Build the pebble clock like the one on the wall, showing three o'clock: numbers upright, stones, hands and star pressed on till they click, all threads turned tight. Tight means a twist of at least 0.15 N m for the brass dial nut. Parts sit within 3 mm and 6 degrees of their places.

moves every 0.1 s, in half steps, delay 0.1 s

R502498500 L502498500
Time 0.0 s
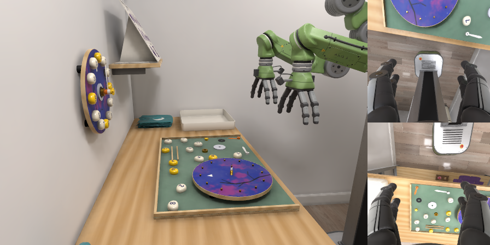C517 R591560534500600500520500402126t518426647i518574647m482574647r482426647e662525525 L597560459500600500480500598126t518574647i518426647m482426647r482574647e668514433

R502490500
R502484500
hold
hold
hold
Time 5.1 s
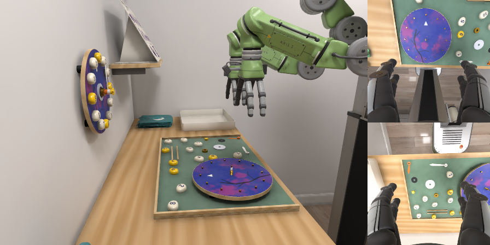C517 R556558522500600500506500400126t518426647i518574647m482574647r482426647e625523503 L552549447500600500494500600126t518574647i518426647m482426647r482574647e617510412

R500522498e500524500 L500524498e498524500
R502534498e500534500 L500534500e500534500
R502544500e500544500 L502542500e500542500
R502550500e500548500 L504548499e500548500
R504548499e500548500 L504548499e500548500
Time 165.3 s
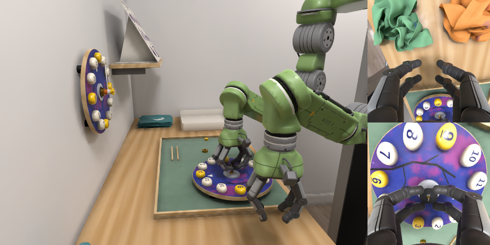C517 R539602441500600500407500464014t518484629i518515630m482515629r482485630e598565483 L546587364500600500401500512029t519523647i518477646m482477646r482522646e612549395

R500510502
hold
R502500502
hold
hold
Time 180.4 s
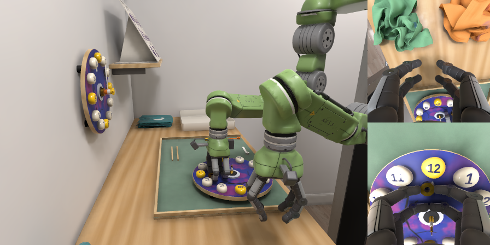C517 R526609439500600500489500599020t518480630i518516630m482507626r482493626e591549481 L546587364500600500401500512029t519523647i518477646m482477646r482522646e612549395

R502496502500498500500
R505470503500496500500
R511440506500486500500i500489495
R542430518500452500500t500505497i500490495m500500501r500500501
R571440526500422498500
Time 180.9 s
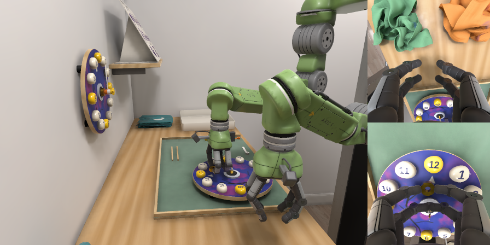C517 R528600440499600500479500598020t518481631i518517631m482507627r482493627e592547481 L546587363500600500401500512029t519523647i518477646m482477646r482522646e612549395

R571464528500420500500i500491496e553486530
R555486521502434500500t500505498m500501500r500499500e541504522
R531506512502462498500i500492497
R511514504t500504498
R500512502t500505498i500491496
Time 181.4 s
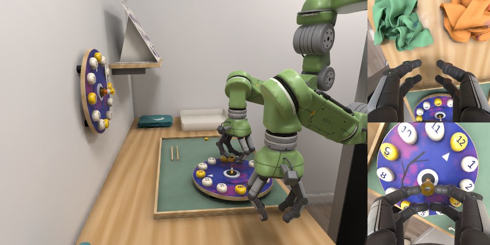C517 R542595445500600500431500573021t518480631i518517631m482508628r482492628e605545488 L546586364500600500401500512029t519523647i518477646m482477646r482522646e612549395

R500506502t500506497i500490495m500499499r500501499
Rm500498499r500502499
Rt500507497i500489495
Rm500498499r500502499
R502500502
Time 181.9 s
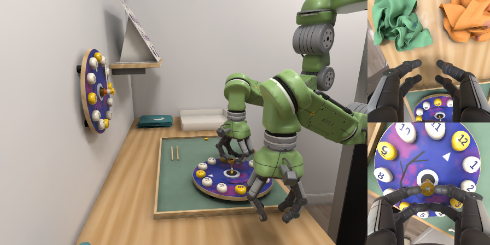C517 R542596445500600500431500573020t518480631i518517631m482507627r482493627e604546488 L546586364500600500401500512029t519523647i518477646m482477646r482522646e612549395

hold
hold
R502514502t501506497i500490495m500501500r500499500
R502528502
R502530502t500505498i500491496
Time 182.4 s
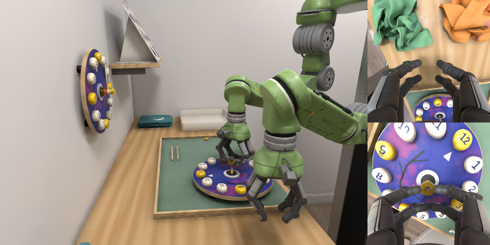C517 R542599445500600500431500573020t519480631i518517631m482508627r482493627e605547488 L546587364500600500401500512029t519523647i518477646m482477646r482522646e612549395

R502526500t500506497i500490495m500499500r500501500
R500522502t500507497i500489495
R502516502m500498499r500502499
R502506502
Rt500506497i500490495
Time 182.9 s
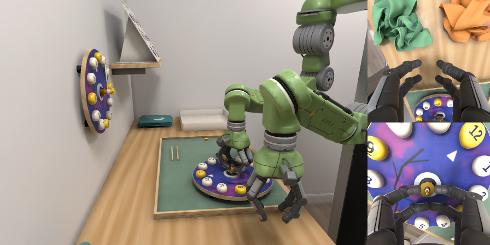C517 R542605445500600500431500573020t519480631i518516631m482507627r482493627e605550489 L546587364500600500401500512029t519523647i518477646m482477646r482522646e612549395

Rm500500501r500500501
Ri500492496
R502498502500502502500t499505497m500501500r500499500
R504500499500522502500t499505498m500501500r500499500
R505500497500546500500t500504498i500493497m500502500r500498500
R507500494498576500500t500505498m500501500r500499500
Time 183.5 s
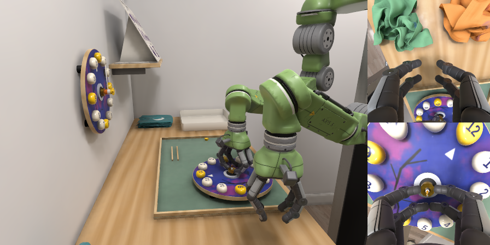C517 R542605445500600500440500580020t518480631i518516631m482508628r482492628e605550489 L546587364500600500401500512029t519523647i518477646m482477646r482522646e612549395

R508500488498602500500t500507497i500491495m500498499r500502499
R505500487500612500500i500490495r500503499
R501500485500616500500m500497499
R497500484500616500500r500502499
R495500487500614500500
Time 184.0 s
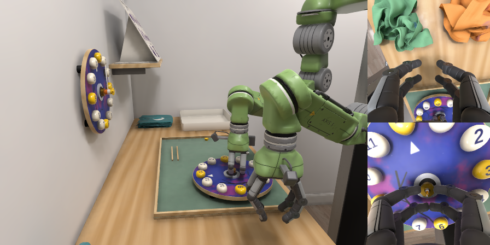C517 R543605440500600500544500590020t518480631i518516631m482507627r482493627e604556486 L546587364500600500401500512029t519523647i518477646m482477646r482522646e612549395

R491500487498614500500
R488500490498616500500i500491496m500499500r500501500
R487500495500616500500t500506497m500501500r500499500
R485500497500614500500i500491496
R484500501498614500500t500505497i500492496m500501500r500499500
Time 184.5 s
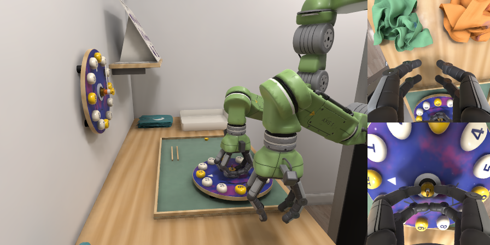C517 R540605438500600500599500513020t518480631i518516631m482508627r482493627e600559483 L546587363500600500401500512029t519523647i518477646m482477646r482522646e612549395

R483500506498616500500t500505498
R486500509500616500500t500506497i500490495m500499499r500501499
R486500513500614500500i500489495m500498499r500502499
R489498515500614500500
R491498516500614500500
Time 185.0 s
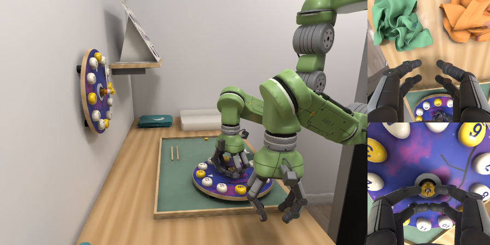C517 R536605439500600500557500418020t518481630i518517631m482507627r482493627e597563482 L546587363500600500401500512029t519523647i518477646m482477646r482522646e612549395

R496500519498616500500
R498498521498614500500
R502498520500614500500
R506500519502614500500
R509500516500614500500e508506509
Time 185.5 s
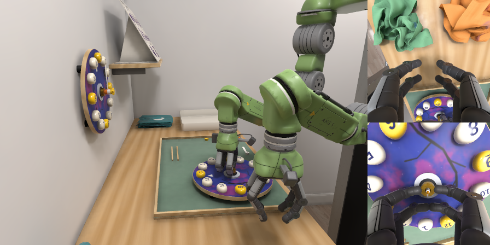C517 R535605443500600500454500411020t518481630i518517631m482507627r482493627e596567484 L546587363500600500401500512029t519523647i518477646m482477646r482522646e612549395

R513500516500616500500e510500510
R515500513500616500500
R516500509500606500500
R511498506500566500500
hold
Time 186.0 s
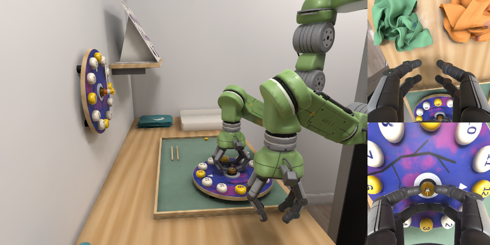C517 R538605446500600500400500493020t518480630i518516631m482507627r482493627e599569486 L546587363500600500401500512029t519523647i518477646m482477646r482522646e612549395

hold
hold
R501500504500494500500t500503499i500494498
R503498504500490500500t500499500i500499500m500499500r500501500
R501498504500484500500i500501500m500501500r500499500
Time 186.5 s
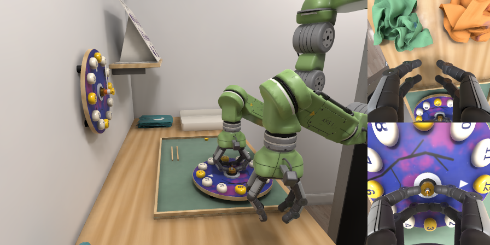C517 R538605446500600500400500495021t518480631i518517631m482507627r482493627e599569486 L546587363500600500401500512029t519523647i518477646m482477646r482522646e612549395

R498500502500474500500t500498500i500501500m500502500r500498500
R494500499500440500500t500498500i500502500m500503500r500497500
R491498496500406500500t500497499i500503499m500503500r500497500
R491498494500392500500t500496500i500507499m500511502r500489502
R490500490500390500500t500499500i500506499m500512503r500488503
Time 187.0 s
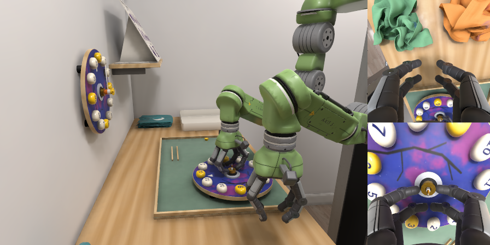C517 R536605446500600500417500444028t518476630i518521631m482510627r482490627e598568485 L546587364500600500401500512029t519523647i518477646m482477646r482522646e612549395

R491500487500390500500i500504500r500490503
R495498487500390500500t501502500i500499500m500506502r500494502
R499498486498390500500
R501498485498390500500
R505498485500390500500
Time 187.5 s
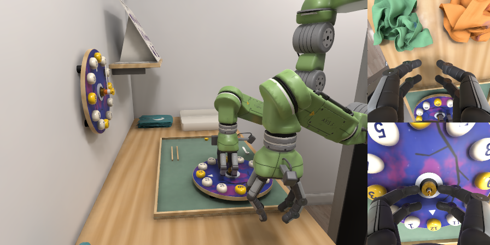C517 R534606442500600500507500400031t519477630i518524630m482522630r482478630e596564483 L546587364500600500401500512029t519523647i518477646m482477646r482522646e612549395

R509498486500390500500
R512498489500390500500
R514498491500390500500
R517498492500390500500
R518500496500390500500
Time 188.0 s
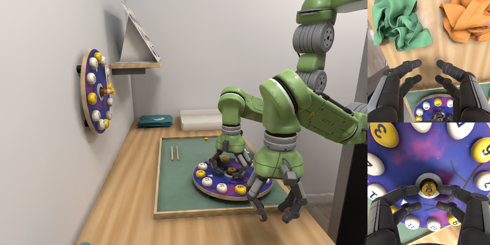C517 R537605438500600500590500457030t519477630i518523630m482523630r482478630e597560482 L546587364500600500401500512029t519523647i518477646m482477646r482522646e612549395

R518500500498390500500
R517498505498390500500
R518498507500390500500
R516498509500390500500
R515500513500390500500
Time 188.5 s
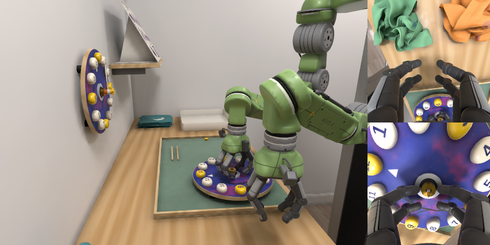C517 R542605438500600500576500565030t519477630i518523630m482523630r482478630e602557485 L546587364500600500401500512029t519523647i518477646m482477646r482522646e612549395

R511500516500390500500
R508498517500390500500
R504498518500390500500
R502500518500390500500
R499500516500398500500
